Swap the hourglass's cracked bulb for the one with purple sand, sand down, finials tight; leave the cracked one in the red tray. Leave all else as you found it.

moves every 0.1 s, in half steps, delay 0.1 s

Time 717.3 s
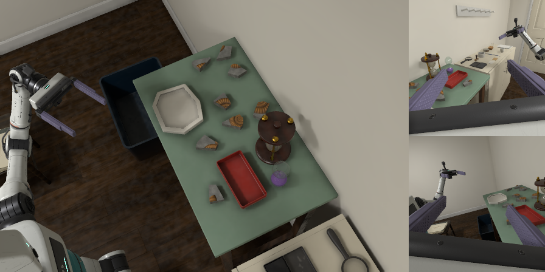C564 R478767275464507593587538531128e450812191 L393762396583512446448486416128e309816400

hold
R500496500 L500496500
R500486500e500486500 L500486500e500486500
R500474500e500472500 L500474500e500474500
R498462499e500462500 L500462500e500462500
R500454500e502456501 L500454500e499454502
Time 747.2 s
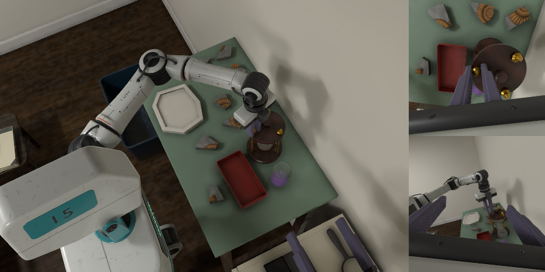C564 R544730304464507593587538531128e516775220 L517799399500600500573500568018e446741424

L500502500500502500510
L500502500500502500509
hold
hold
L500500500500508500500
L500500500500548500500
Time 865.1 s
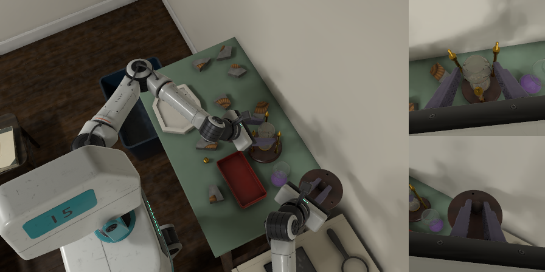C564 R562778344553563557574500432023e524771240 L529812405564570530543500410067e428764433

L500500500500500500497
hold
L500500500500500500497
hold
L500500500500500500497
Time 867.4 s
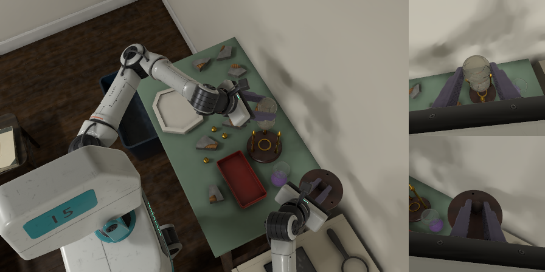C564 R562778344552563557574500432023e524771240 L526768402566570526537500407056e431745433

L427498431500544500500
L433532433500548500500
L447562445500550500500
L462590459499552502500e409538512
L472606466497550501500e413534505
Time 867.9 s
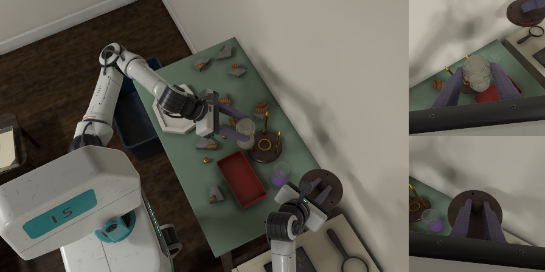C564 R562778344552563557574500432023e524771240 L509774386572570497495501400056e413749438

L476608472497548501500
L478600477500544500500
L483582483500536500500
L486560486500526500500
L492534493500514500500
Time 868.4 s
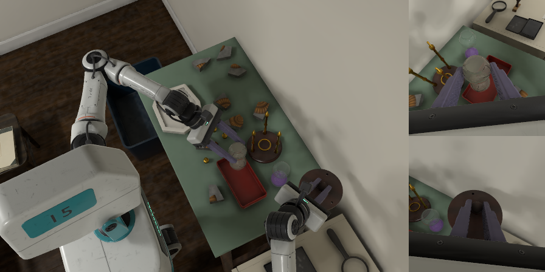C564 R562778344552563557574500432023e523771239 L503802380564570468455500411056e395758439

hold
hold
hold
L498524499
L498546499
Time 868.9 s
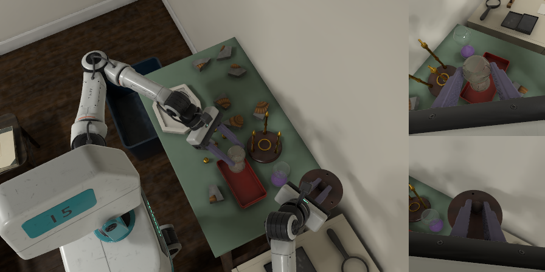C564 R562778344553563557574500432023e523771239 L503805379563570467453500412056e395758439

L500548500
L500540500
L500530500
L500518500
L500508500
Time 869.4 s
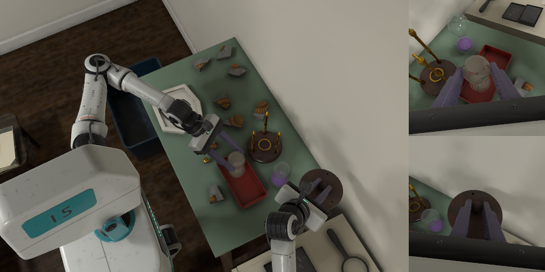C564 R562778344553563557574500432023e523771239 L503815379563570467453500412056e395761438

hold
hold
L498502499499500502518
hold
hold
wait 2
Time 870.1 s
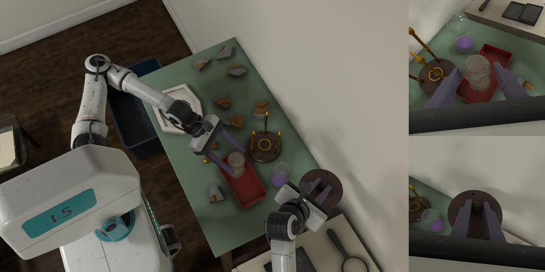C564 R562778344553563557574500432023e523771239 L503815379563570467453500412074e395762438

hold
L499482502
L497454503
L499434502500498500500
L509428499500492500500
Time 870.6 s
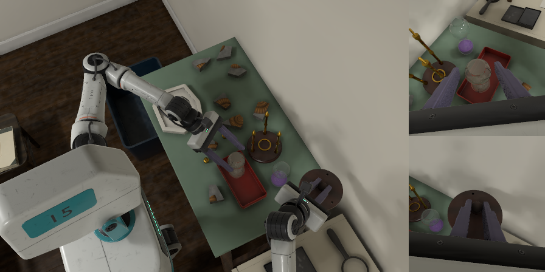C564 R562778344553563557574500432023e523771239 L502809380563570467454500411074e394760439

L531442490500478500500
L562466480502462501500e604506499
L587484472502450501500e646514489
L598492469500442500500
L591496471499444497500
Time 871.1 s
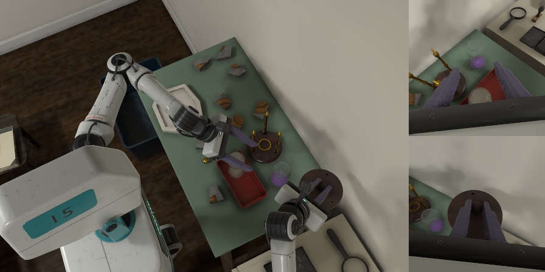C564 R562778344553563557573500432023e524771240 L518798375570571489484500401074e415760438

L573498475501454498500
L544500484501470498500
L517502493
L504502499
L500502500500500500500
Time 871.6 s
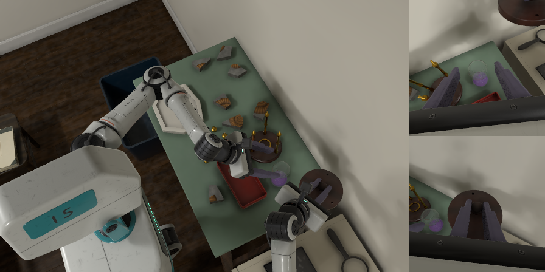C564 R562778344553563557574500432023e524771240 L531797370571570509513500401074e443763426

hold
hold
L509524503
L520550505
L524562504
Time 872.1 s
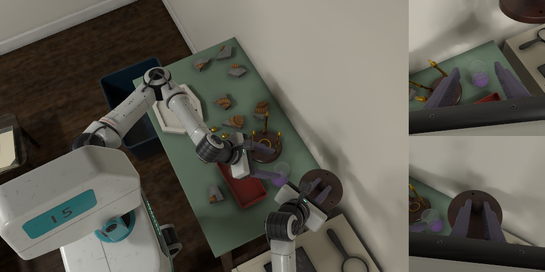C564 R562778344553563557574500432023e524771240 L533803370571570510513500401074e443766425

L524562504e500524494
L522554504
L520544503
L512526502
hold
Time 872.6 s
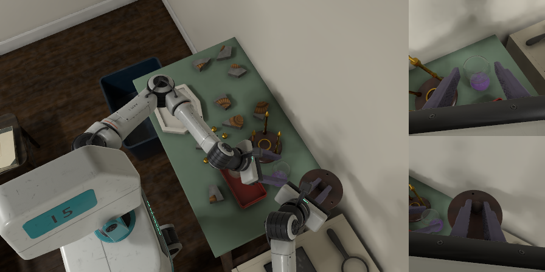C564 R562778344553563557574500432023e524771240 L539816371571570509513500401074e444772423

hold
hold
hold
L500500500500500500497
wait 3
L501498498500500500497
L501498498500500500497
